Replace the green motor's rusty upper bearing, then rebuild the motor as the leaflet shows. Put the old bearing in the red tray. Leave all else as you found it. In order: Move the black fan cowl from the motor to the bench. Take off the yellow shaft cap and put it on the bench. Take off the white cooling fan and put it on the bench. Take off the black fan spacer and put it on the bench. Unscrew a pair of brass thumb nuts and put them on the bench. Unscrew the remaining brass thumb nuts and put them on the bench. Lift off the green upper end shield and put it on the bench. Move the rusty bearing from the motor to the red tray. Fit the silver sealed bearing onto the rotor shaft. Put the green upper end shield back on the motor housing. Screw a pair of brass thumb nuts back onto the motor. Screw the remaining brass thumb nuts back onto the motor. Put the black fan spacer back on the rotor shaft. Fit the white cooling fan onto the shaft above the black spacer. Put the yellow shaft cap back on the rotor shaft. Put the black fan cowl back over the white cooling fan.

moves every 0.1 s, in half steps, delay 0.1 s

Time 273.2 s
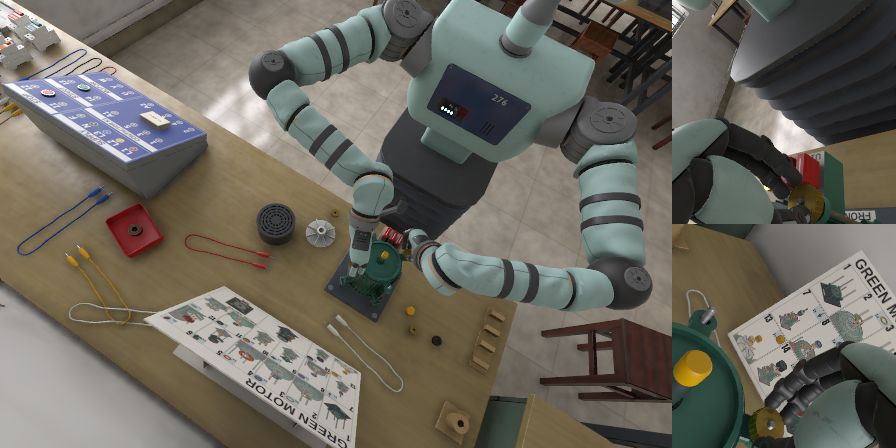C563 R535670311500600500485500401019t511523604i520555605m505555605e484611383 L567670319500600500511500401017t512472603i520442605m505442605e638615289

R502488499t501498500i500502500m500502500 L504494500t502531500
R503476501t500496500i500504500m500504500 L503476501t501512499
R501466518501494502500t501491500i500509500m500510500 L507466489500490500500t500503500
R498462539501484502500t501486500i500514500m500514500 L516464472500476500500t499498500i500499500
R495472561500474500500t501482500i500517500m500517500 L524474455500468500500
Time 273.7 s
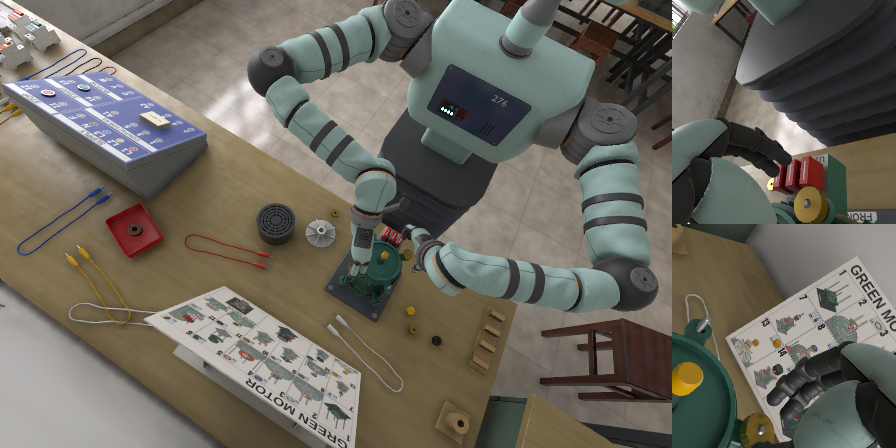C563 R535666311499600500487500401029t511518604i520561605m505561605e483608384 L568666317500600500514500401068t513502604i520422605m505421605e640613289

R494488579500468500500i500513500m500513500 L530488442500466500500t500499500
R493498589502466499500 L531498435499464498500
R491500590502464499500 L531504435499464498500
R492504591502464499500 L528514438500464500500
R494512590502466499500 L526526442500464500500e538504505
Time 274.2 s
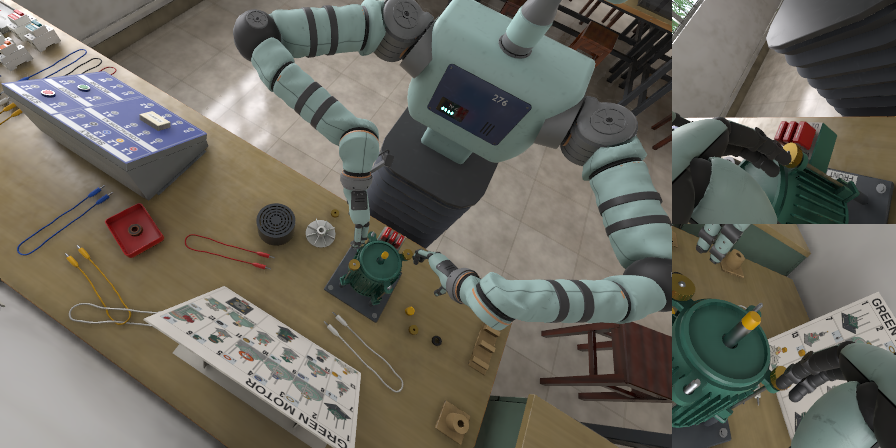C563 R533663332499600499517499401064t512501604i520578605m505578605e474604404 L576664301501600500546500411067t513500604i520421605m505421605e655611289

R493524586503466501500 L526538449498464501500
R493536581503464501500 L522548456498464501500
R495550573502464499500 L517556466500464500500
R495562561502466499500 L514562473499464498500
R495572550502468499500 L511566479497464499500
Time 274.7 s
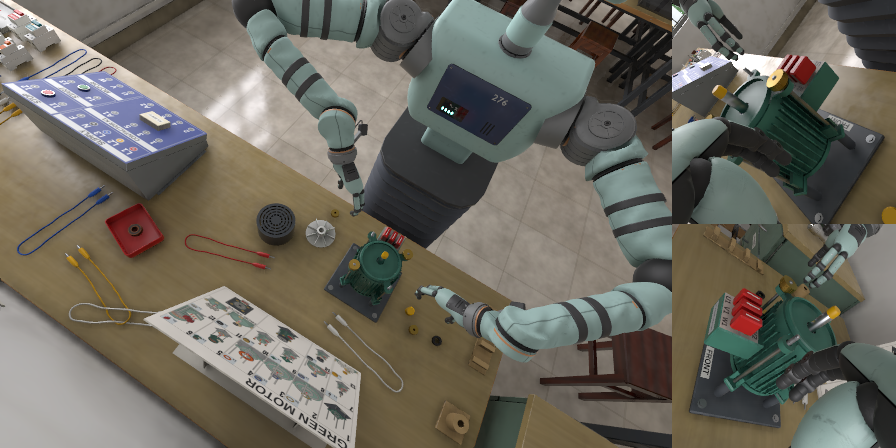C563 R531671355499600499548500413065t512500604i520578605m505578605e471604425 L582676287500600501574500432067t513500604i520421605m505421605e664615290

R497578542502470499500 L507568484498464501500
R498584532500480500500 L505568490498464501500
R498590524 L505570492498464501500e507528508
R500588519 L505568497498464501500e501526506
R500578512 L504568500498466501500e500528507
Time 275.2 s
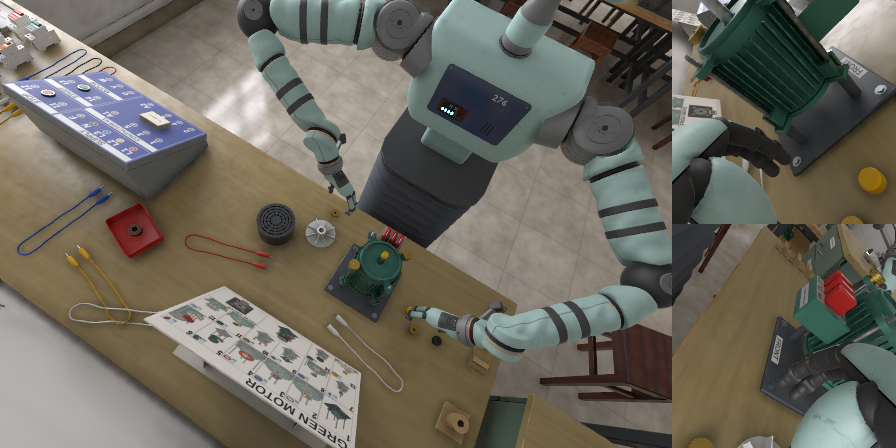C563 R530695365500600500566500425065t512500604i520578605m505578605e472614429 L584696283501600500593499462067t513500604i520421605m505421605e668624293

R500560507501500502500 L503558501498470501500
R500542504 L501544502498476501500
R501522502 L501526502498486501500
L499508503
hold
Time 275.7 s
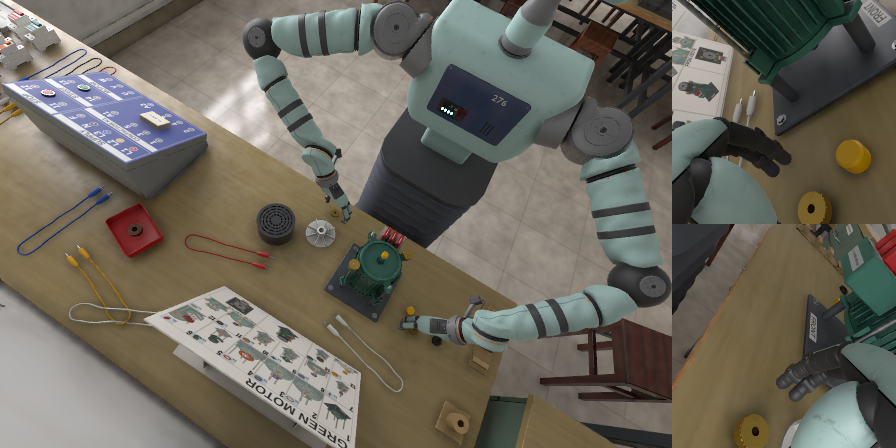C563 R530710366499600500566501425065t512500604i520578605m505578605e474625428 L584710282501600500599499486067t513500604i520421605m505421605e667629294

hold
R501512502t500502500i500499500m501498500 L501512502t500498500i500501500m500501500
R499526503t500508500i500493500m501493500 L500524500t500493500i500507500m500507500
R499522503t500513500i500488500m500488500 L499520498t500488500i500512500m500512500
R501512502t500513500i500488500m500488500 L502512499t500488500i500512500m500512500
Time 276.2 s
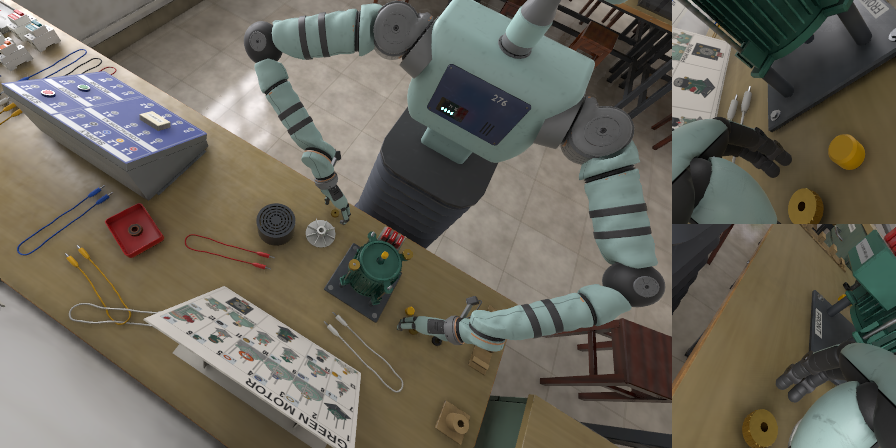C563 R530714367499600500566501425061t512503604i520576605m506576605e474628428 L584713282500600500599500486063t513498604i520423605m505423605e666632295

Rt500512500i500488500m500488500 L503504501t500489500i500512500m500512500
Rt500510500i500488500m500488500 Lt500489500i500512500m500512500
Rt500509500i500489500m500489500 Lt500490500i500511500m500511500
Rt500508500i500495500m500496500 Lt500491500i500506500m500505500
Rt500503500i500497500m500497500 Lt500497500i500504500m500504500
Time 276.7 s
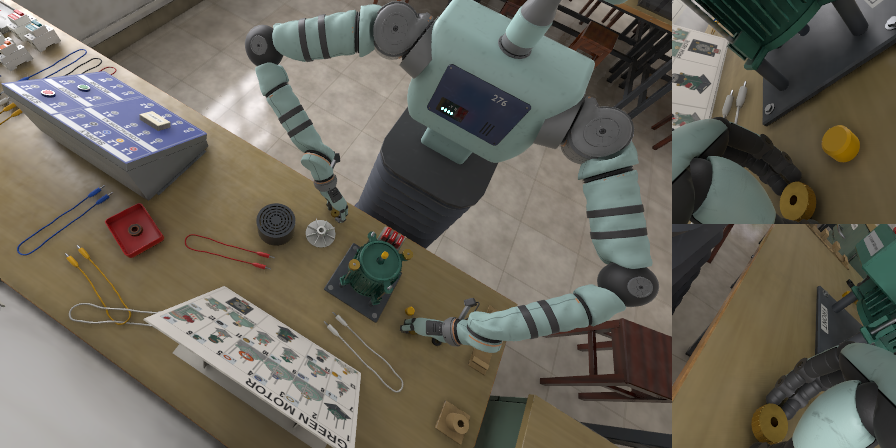C563 R530716367499600500566501425024t512520604i520557605m505557605e475629428 L584715282500600500599500486026t513481605i520443606m505442605e666633295

Rt501500500m500499500 Lt500501500i500501500m500501500
Rt501503499i499496499m500497499 Lt500497499i500503499m500502499
Rt501507498i499495499m500497499 L501498502t501492498i499505499m500503499
Li499504499m500503499
R501496502t500508498i499495499m500497499 L501496502t501492498i499505499m500504499
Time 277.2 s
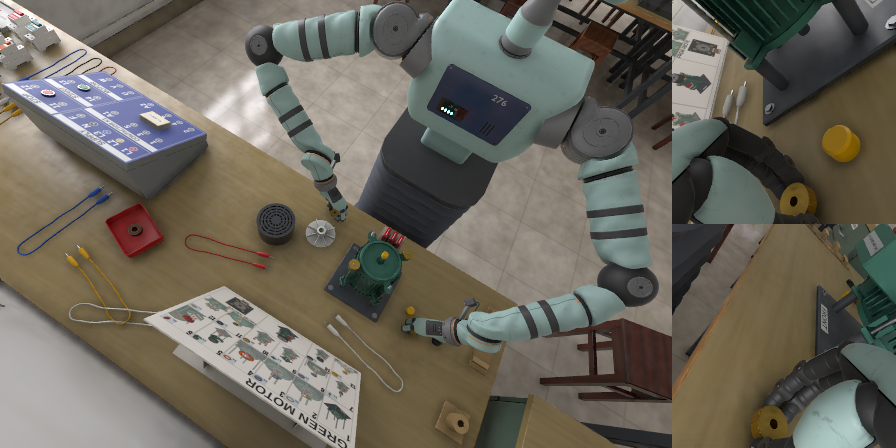C563 R529716367499600500566501425019t513522604i520555605m505554605e475629428 L584715282500600500599500486020t513478604i520446605m505445605e666633295

R501486502i499494498m500496499 L501488502
R503472501500496500500 L499480503500498500500
R503458501500486500500 L499470503500494500500
R503444501499476498500 L501460502500490500500
R503434498500470500500e489404439 L501452502500486500500
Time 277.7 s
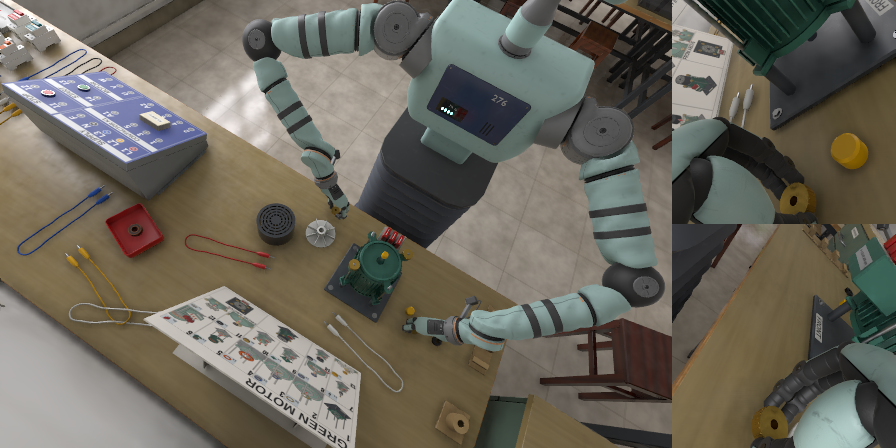C563 R530710367499600500570501428018t512523604i520554605m506553605e473624426 L584712282500600500599500488019t513477604i520446606m505446605e667630294

R506428494502466499500e497392425 L499444503500482500500
R505426490502466499500e505404439 L498434504501478502500
R506428487501466502500e505426466 L494424506501476502500
R511428487501464502500 L490420511500476500500
R513428483502464499500 L487420513500474500500
